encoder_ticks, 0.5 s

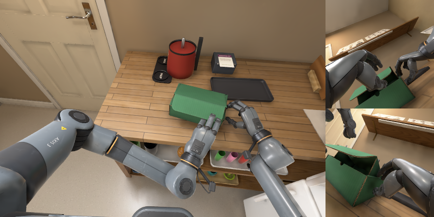R joints -22 32 -9 106 -22 17 60, 518 -265 68, 69 41 -59, 63 7 78, 35, tips 17 21 124, 26 72 124, 6 73 125, -13 40 66. L joints 57 20 -110 98 -59 -89 120, 418 -162 119, 82 -42 -39, -34 19 -92, 41, tips 17 -18 124, 26 -76 125, 6 -76 125, -13 -40 66. Torso joints 644. Base. Head 2 52. Camera 125 3 592, 61 2 -79, 3 -100 0
1796,2407,1950,3249,1794,2244,2730,35,17,21,124,26,72,124,6,73,125,-13,40,66,2695,2272,800,3165,1375,1038,3412,41,17,-18,124,26,-76,125,6,-76,125,-13,-40,66,644,0,0,2048,2070,2641

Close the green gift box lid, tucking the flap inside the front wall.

1802,2394,1948,3228,1795,2255,2716,35,17,21,124,26,73,124,6,73,125,-13,41,66,2674,2226,750,3010,1248,1004,3540,40,16,-18,124,26,-75,125,6,-75,125,-13,-40,66,645,0,0,2048,2070,2641
